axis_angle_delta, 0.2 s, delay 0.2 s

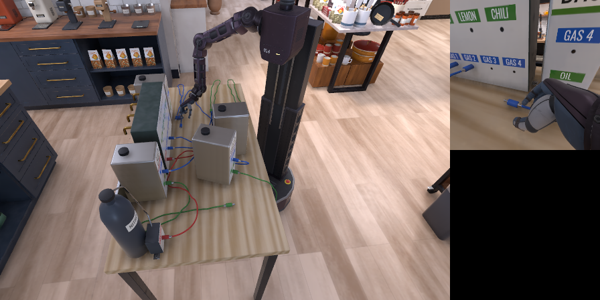R 384 -395 904, 48 44 -76, 69 -72 2, 15, tips 12 20 105, 13 59 105, 6 37 62, -8 33 55, -18 33 50. Base. Camera 1166 547 1830, -54 -44 -71, -63 78 0

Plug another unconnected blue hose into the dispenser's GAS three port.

position: 1.7 -1.5 -0.5; rotation: -0.02 -0.27 -0.96 0.3; gripper: 1.5; thumb: 0.0 0.0 0.0; index: 0.0 0.0 0.0; middle: 0.0 0.0 0.0; ring: 0.0 0.1 -0.1; little: 0.0 0.0 0.0
base: 0.0 0.0 0.0
